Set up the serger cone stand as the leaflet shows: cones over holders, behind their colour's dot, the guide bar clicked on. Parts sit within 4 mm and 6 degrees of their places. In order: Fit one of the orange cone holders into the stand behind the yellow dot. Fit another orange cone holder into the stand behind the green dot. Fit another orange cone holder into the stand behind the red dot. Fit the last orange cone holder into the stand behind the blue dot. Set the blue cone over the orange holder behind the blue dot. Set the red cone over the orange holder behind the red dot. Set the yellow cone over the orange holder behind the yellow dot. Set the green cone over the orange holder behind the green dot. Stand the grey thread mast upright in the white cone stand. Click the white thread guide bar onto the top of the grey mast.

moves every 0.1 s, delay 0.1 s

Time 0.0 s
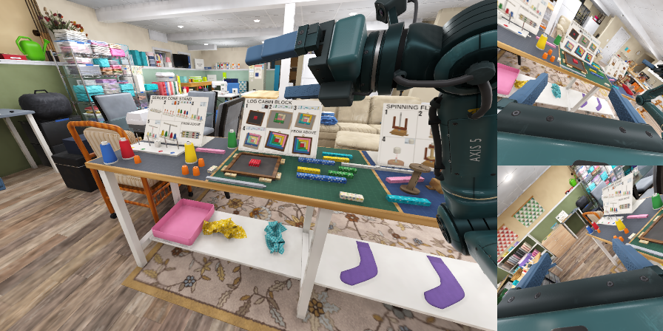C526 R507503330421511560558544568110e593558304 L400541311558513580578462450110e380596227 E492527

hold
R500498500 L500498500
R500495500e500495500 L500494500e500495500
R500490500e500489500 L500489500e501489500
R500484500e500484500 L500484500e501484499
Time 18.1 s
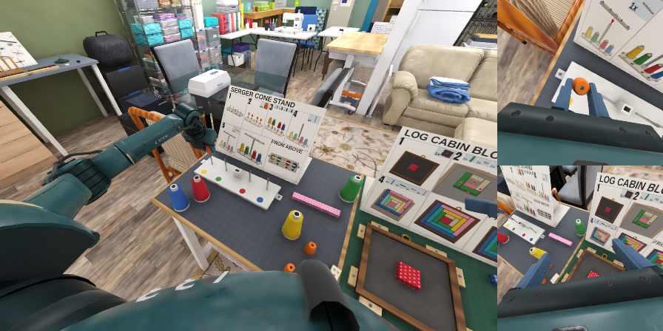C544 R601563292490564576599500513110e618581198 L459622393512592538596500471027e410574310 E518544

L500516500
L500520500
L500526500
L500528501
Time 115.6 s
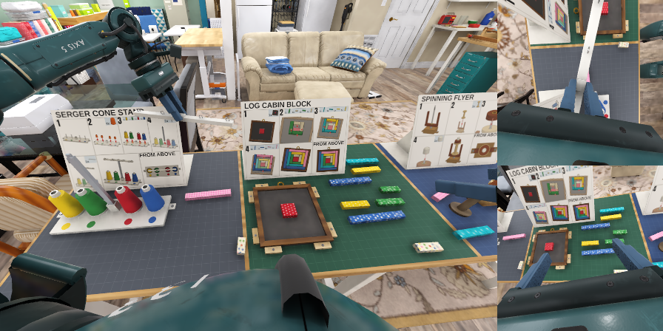C544 R595562302483565574597500523110e622580209 L451569365537593492479500402016e399530307 E512544

B475531545
B477528542
B478526539
B481524535
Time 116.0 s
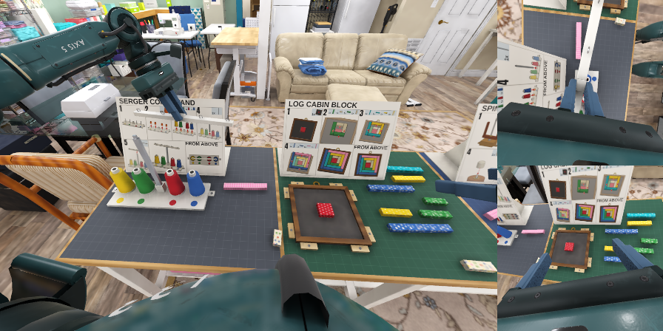C544 R595562302483564574597500523110e622580210 L451569365537593492479500402016e398530306 E512544

B483522531
B485519527
B487516523
B490513519
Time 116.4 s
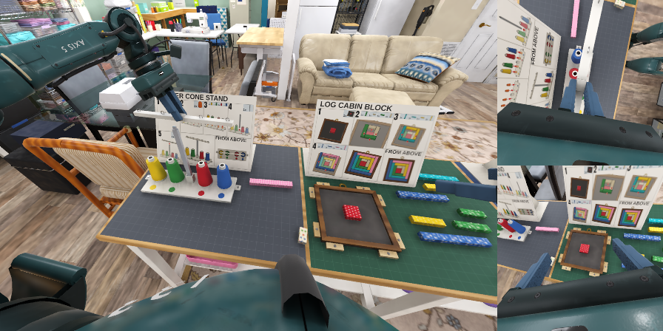C544 R595562302483564574597500523110e622580210 L451569365537593492479500402016e397530306 E512544

B492510515
B495507510
B497504505
hold
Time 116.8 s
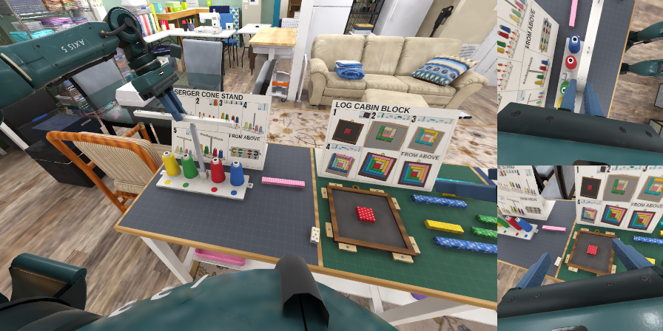C544 R595562302483564574597500523110e621580211 L451569365537593492479500402016e396530305 E512544

hold
hold
hold
hold
L500494499
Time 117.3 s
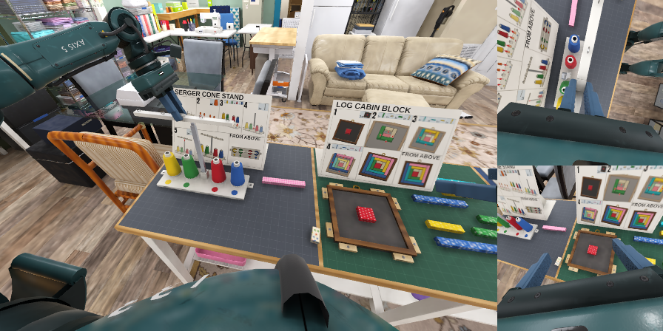C544 R595562302483564574597500523110e620580211 L451569365537593492479500402016e395530304 E512544

L500490499
L499498497
L498512496499499500500
L498518496
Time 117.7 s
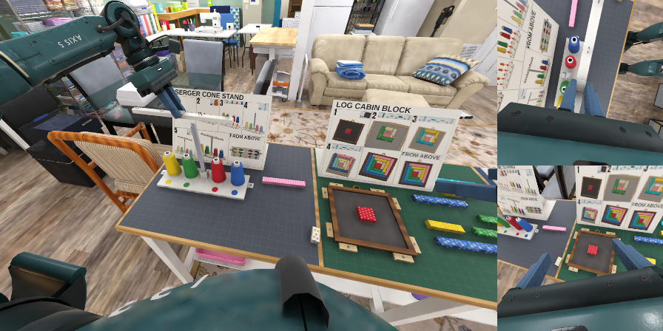C544 R594562302482564574597500523110e620580211 L451567365537593492479500402016e395529304 E512544

L500515497
L500508499
hold
hold
